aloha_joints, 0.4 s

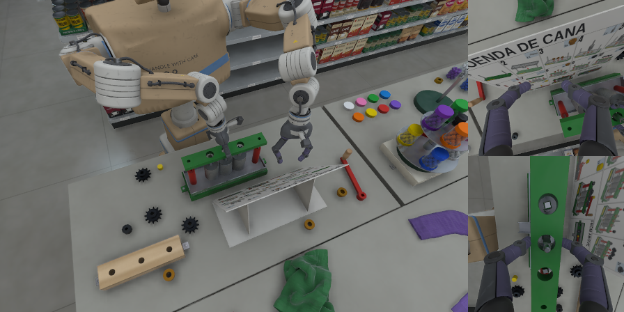R joints 113 -3 -113 97 -53 15 -156, 355 3 195, 4 17 -98, 98 -20 1, 44, tips 0 -30 145, 0 31 146. L joints 114 6 -115 61 -67 23 -146, 545 132 276, 24 -11 -97, -43 -90 0, 51, tips 0 34 146, 0 -34 147. Torso joints 594. Base. Camera 783 -275 944, -43 33 -84, 56 83 3
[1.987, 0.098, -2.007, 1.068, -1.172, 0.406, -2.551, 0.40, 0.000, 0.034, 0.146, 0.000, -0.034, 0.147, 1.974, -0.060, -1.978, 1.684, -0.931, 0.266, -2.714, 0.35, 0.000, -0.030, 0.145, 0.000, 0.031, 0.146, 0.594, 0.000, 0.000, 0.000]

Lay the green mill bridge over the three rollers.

[1.986, 0.098, -2.008, 1.068, -1.172, 0.406, -2.551, 0.41, 0.000, 0.034, 0.146, 0.000, -0.034, 0.146, 1.970, -0.060, -1.980, 1.685, -0.930, 0.261, -2.715, 0.23, 0.000, 0.005, 0.130, 0.000, -0.018, 0.122, 0.594, 0.000, 0.000, 0.000]
